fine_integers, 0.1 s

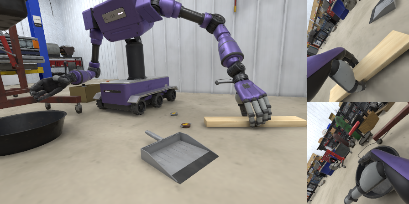R 784 -61 301, 34 93 -11, 92 -36 -18, 168, tips 26 -19 216, 37 182 218, 7 183 219, -22 184 213, -49 181 180. L 164 1014 34, -10 18 -98, -87 -49 0, 83, tips 26 -29 218, 37 -137 220, 8 -138 219, -21 -138 213, -48 -149 191. Camera 1253 1109 371, -79 -58 -20, -58 81 -6
78420,-6110,30092,-16112,-9180,-12751,16800,2632,-1853,21619,3682,18236,21831,700,18312,21929,-2186,18382,21280,-4904,18075,18001,16378,101445,3351,-26137,15253,2646,8275,2631,-2861,21785,3684,-13711,21958,758,-13800,21939,-2136,-13819,21289,-4766,-14943,19142

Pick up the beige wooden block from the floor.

78442,-6133,30114,-16106,-9190,-12766,16800,2614,-1849,21619,3689,18233,21832,692,18310,21930,-2195,18379,21282,-4912,18071,18005,16435,101359,3018,-26110,15170,2725,6946,2636,-3310,21734,3683,-13516,21958,756,-13704,21938,-2136,-13824,21292,-4765,-15096,19142
